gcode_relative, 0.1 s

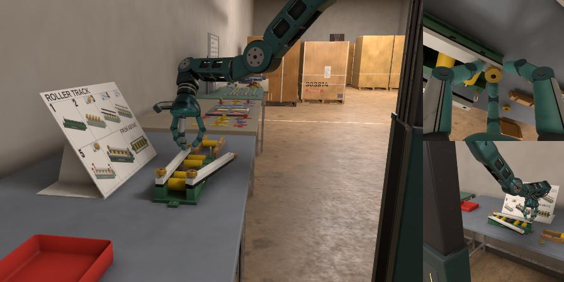R 531 -84 79, 0 -1 -100, 11 -99 1, 37, tips 0 -27 153, 24 14 152, -23 13 152. Base. Camera 144 941 349, 27 -93 -23, -96 -28 0

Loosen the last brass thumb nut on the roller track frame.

G91 G1 X0.0 Y-0.2 Z-0.3 A-0.3 B0.1 C-11.8 S37.1
